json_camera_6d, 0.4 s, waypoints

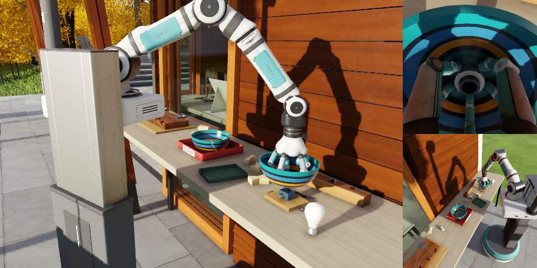R 302 148 1110, -1 96 28, -11 28 -95, 64, tips 0 -40 146, 38 -12 146, 23 33 147, -24 32 146, -38 -13 146. Base. Camera 547, 1 -96 -28
{"arm": {"position": [0.302, 0.148, 1.110], "rotation": [0.994, 0.038, -0.102, -0.109, 0.280, -0.954], "gripper": 0.064, "thumb": [0.000, -0.040, 0.146], "index": [0.038, -0.012, 0.146], "middle": [0.023, 0.033, 0.147], "ring": [-0.024, 0.032, 0.146], "little": [-0.038, -0.013, 0.146]}, "base": [0.000, 0.000, 0.000]}

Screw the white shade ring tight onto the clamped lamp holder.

{"arm": {"position": [0.302, 0.148, 1.110], "rotation": [0.730, -0.184, 0.658, 0.683, 0.211, -0.699], "gripper": 0.064, "thumb": [0.000, -0.040, 0.146], "index": [0.038, -0.013, 0.146], "middle": [0.023, 0.032, 0.147], "ring": [-0.024, 0.032, 0.146], "little": [-0.038, -0.013, 0.146]}, "base": [0.000, 0.000, 0.000]}
